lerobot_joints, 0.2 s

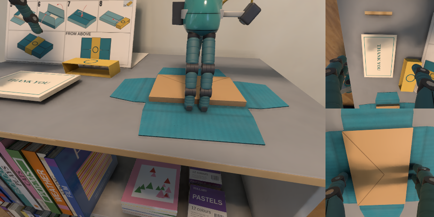R joints 115 39 -78 101 86 -86 -98, 468 12 72, 0 0 -100, -100 -8 0, 126, tips 0 -74 146, 12 74 147, -12 74 146. L joints 116 108 -80 124 -77 83 41, 417 358 165, 0 0 -100, 100 -3 0, 126, tips 0 75 145, 12 -74 147, -12 -74 147. Torso joints 299. Base. Head 11 32. Camera 174 17 190, 84 16 -52, 19 -98 0
{"right_j1.pos": 114.9, "right_j2.pos": 39.0, "right_j3.pos": -77.7, "right_j4.pos": 100.6, "right_j5.pos": 86.3, "right_j6.pos": -86.4, "right_j7.pos": -97.8, "right_grip.pos": 100, "right_thumb_x.pos": 0.0, "right_thumb_y.pos": -74.4, "right_thumb_z.pos": 145.7, "right_index_x.pos": 11.5, "right_index_y.pos": 74.1, "right_index_z.pos": 146.5, "right_middle_x.pos": -11.5, "right_middle_y.pos": 74.1, "right_middle_z.pos": 146.4, "left_j1.pos": 115.9, "left_j2.pos": 107.9, "left_j3.pos": -80.4, "left_j4.pos": 124.4, "left_j5.pos": -76.9, "left_j6.pos": 83.2, "left_j7.pos": 40.9, "left_grip.pos": 100, "left_thumb_x.pos": 0.0, "left_thumb_y.pos": 74.9, "left_thumb_z.pos": 145.1, "left_index_x.pos": 11.5, "left_index_y.pos": -74.1, "left_index_z.pos": 146.6, "left_middle_x.pos": -11.5, "left_middle_y.pos": -73.8, "left_middle_z.pos": 146.6, "t1.pos": 298.6, "forward.pos": 0.0, "left.pos": 0.0, "turn_left.pos": 0.0, "pan.pos": 11.0, "tilt.pos": 31.7}

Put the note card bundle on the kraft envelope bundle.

{"right_j1.pos": 115.4, "right_j2.pos": 39.1, "right_j3.pos": -77.3, "right_j4.pos": 100.7, "right_j5.pos": 86.8, "right_j6.pos": -86.8, "right_j7.pos": -97.8, "right_grip.pos": 96, "right_thumb_x.pos": 0.0, "right_thumb_y.pos": -66.4, "right_thumb_z.pos": 145.7, "right_index_x.pos": 11.5, "right_index_y.pos": 65.5, "right_index_z.pos": 146.5, "right_middle_x.pos": -11.5, "right_middle_y.pos": 65.0, "right_middle_z.pos": 146.4, "left_j1.pos": 115.9, "left_j2.pos": 107.9, "left_j3.pos": -80.4, "left_j4.pos": 124.4, "left_j5.pos": -76.9, "left_j6.pos": 83.2, "left_j7.pos": 40.9, "left_grip.pos": 100, "left_thumb_x.pos": 0.0, "left_thumb_y.pos": 75.0, "left_thumb_z.pos": 145.1, "left_index_x.pos": 11.5, "left_index_y.pos": -73.9, "left_index_z.pos": 146.3, "left_middle_x.pos": -11.5, "left_middle_y.pos": -73.3, "left_middle_z.pos": 146.4, "t1.pos": 298.6, "forward.pos": -0.2, "left.pos": -0.1, "turn_left.pos": 0.0, "pan.pos": 11.0, "tilt.pos": 31.7}
